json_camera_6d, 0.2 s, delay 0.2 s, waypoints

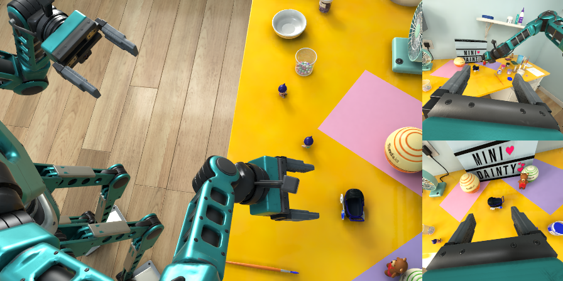R 178 96 786, 82 16 55, 3 95 -31, 79. L -177 -128 758, 80 56 -21, -60 76 -24, 94. Camera 932, -9 -41 -91
{"right": {"position": [0.178, 0.096, 0.786], "rotation": [0.576, -0.267, -0.773, 0.025, 0.951, -0.309], "gripper": 0.079}, "left": {"position": [-0.177, -0.128, 0.758], "rotation": [-0.023, -0.319, -0.948, -0.598, 0.764, -0.242], "gripper": 0.094}}

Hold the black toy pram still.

{"right": {"position": [0.221, 0.112, 0.861], "rotation": [0.600, -0.285, -0.748, -0.048, 0.920, -0.390], "gripper": 0.079}, "left": {"position": [-0.177, -0.129, 0.757], "rotation": [-0.024, -0.319, -0.947, -0.600, 0.763, -0.242], "gripper": 0.094}}
